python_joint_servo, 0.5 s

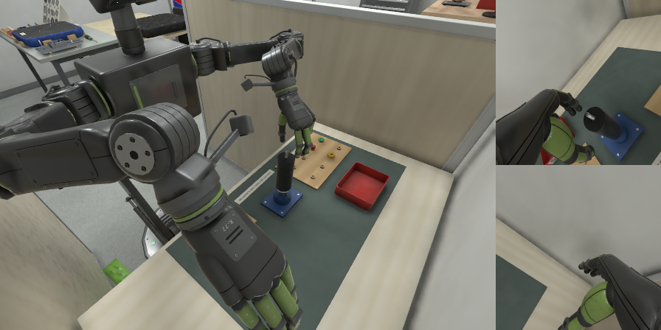R joints 108 36 -91 66 -99 73 -148, 653 -245 310, 0 0 -100, 100 0 0, 96, tips 15 -12 123, 21 106 124, 4 106 125, -13 107 122, -28 104 102. L joints 95 50 -82 119 69 -74 51, 476 139 217, 1 0 -100, -94 34 -1, 62, tips 15 -8 125, 24 -85 125, 6 -85 125, -10 -40 66, -21 -39 60. Torso joints 328. Base. Camera 739 -344 645, -49 55 -68, 77 64 -3
right.servo_j([1.890, 0.625, -1.585, 1.149, -1.734, 1.278, -2.592])
right.gripper.move(0.096)
right.move_thumb(0.015, -0.012, 0.123)
right.move_index(0.021, 0.106, 0.124)
right.move_middle(0.004, 0.106, 0.125)
right.move_ring(-0.013, 0.107, 0.122)
right.move_little(-0.028, 0.104, 0.102)
left.servo_j([1.652, 0.881, -1.428, 2.070, 1.212, -1.297, 0.892])
left.gripper.move(0.062)
left.move_thumb(0.015, -0.008, 0.125)
left.move_index(0.024, -0.085, 0.125)
left.move_middle(0.006, -0.085, 0.125)
left.move_ring(-0.010, -0.040, 0.066)
left.move_little(-0.021, -0.039, 0.060)
torso.move(0.328)
base.move(0.000, 0.000, 0.000)

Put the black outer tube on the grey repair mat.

right.servo_j([1.890, 0.627, -1.585, 1.151, -1.733, 1.278, -2.592])
left.servo_j([1.572, 0.807, -1.471, 2.075, 1.074, -1.268, 0.993])
left.move_index(0.023, -0.086, 0.125)
